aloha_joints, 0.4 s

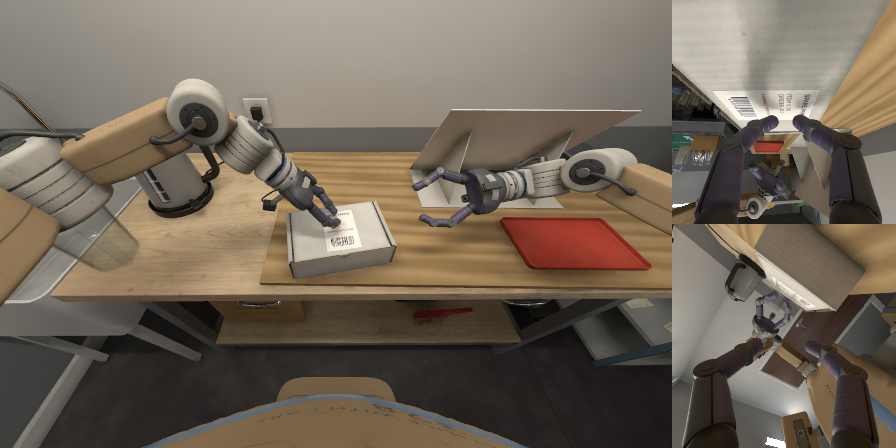R joints 75 51 -78 76 -44 62 -79, 443 -181 167, -7 98 -19, -83 -16 -53, 49, tips 0 -33 146, 0 33 147. L joints 86 19 -75 86 -67 3 -13, 455 4 112, 11 -59 -80, 98 18 0, 16, tips 0 18 145, 0 -14 147. Torso joints 516. Base. Head 0 48. Camera 100 -2 483, 66 0 -75, 0 -100 0
[1.509, 0.336, -1.301, 1.509, -1.172, 0.051, -0.226, 0.12, 0.000, 0.018, 0.145, 0.000, -0.014, 0.147, 1.308, 0.897, -1.354, 1.325, -0.765, 1.081, -1.386, 0.39, 0.000, -0.033, 0.146, 0.000, 0.033, 0.147, 0.516, 0.000, 0.000, 0.000, 0.002, 0.839]

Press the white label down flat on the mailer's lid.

[1.494, 0.369, -1.303, 1.541, -1.174, 0.046, -0.233, 0.22, 0.000, 0.022, 0.145, 0.000, -0.022, 0.147, 1.309, 0.897, -1.355, 1.324, -0.765, 1.082, -1.387, 0.39, 0.000, -0.033, 0.146, 0.000, 0.033, 0.146, 0.516, 0.000, 0.000, 0.000, 0.003, 0.837]
